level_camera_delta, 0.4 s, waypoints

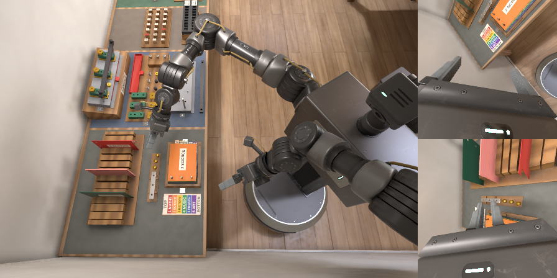R -260 882 349, -43 68 -59, -25 54 80, 17. L 60 778 176, -60 78 -15, 68 61 41, 110. Base. Camera 1063, -3 92 38, 100 3 0

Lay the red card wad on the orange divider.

R434495449526526537500 L500500500 B500500500
